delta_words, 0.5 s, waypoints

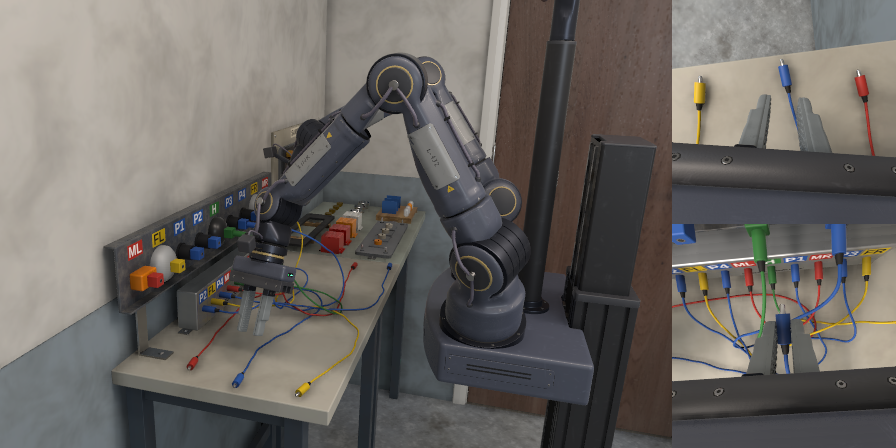R -124 378 1282, -39 92 11, 26 0 96, 13. L -139 475 948, -18 92 -36, -89 0 46, 24. Base. Camera 571, 1 28 96, 100 -3 0

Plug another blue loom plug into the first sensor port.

R left 60 down 16 near 84 tipaway 0 close 13 L left 16 down 38 near 18 ccw 17 B500500500
